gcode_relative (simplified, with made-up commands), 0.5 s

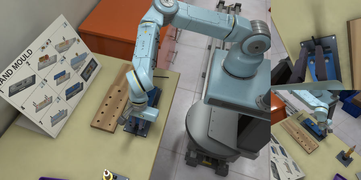R 424 474 806, -1 30 -95, 100 -4 -2, 17. Camera 289 852 1520, 21 -58 -79, -95 -33 -1

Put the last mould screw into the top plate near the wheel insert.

G91 G1 X-1.4 Y9.6 Z-18.2 A2.4 B-1.3 C9.4 S17.1
